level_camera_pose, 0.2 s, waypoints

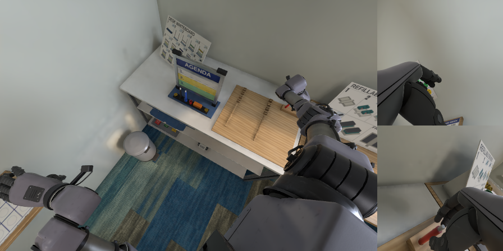R 672 763 505, 6 100 0, 100 -6 -1, 25, tips 15 27 124, 22 67 125, 5 67 125, -11 40 66, -27 37 59. L -475 472 34, -65 71 26, 72 69 -9, 96, tips 15 12 123, 26 -105 124, 5 -106 125, -16 -106 122, -40 -102 103. Base. Camera 869, 0 92 40, 100 0 0
R668691376506600500600494499025t500500500i500500500m500500500r500500500l500500500 L381618259435571526572569491096t500500500i500500500m500500500r500500500l500500500 B500500500

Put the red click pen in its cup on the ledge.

R668691376506600500600494499016t500504500i500494500m500494500
